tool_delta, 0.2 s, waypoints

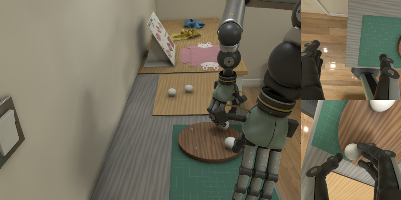R 236 553 900, -1 100 0, -88 -1 -48, 44, tips 0 -27 144, 23 21 145, 0 34 147, -23 23 145. L 160 396 442, -26 97 4, 11 -1 99, 126, tips 0 76 145, 23 -74 147, 0 -74 147, -23 -74 147. Base. Camera 617, -3 45 89, 100 7 0

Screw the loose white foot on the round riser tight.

R486496471500501457515t500491501i500514502m500505500r500512501 L500500500500500500500 B500500500
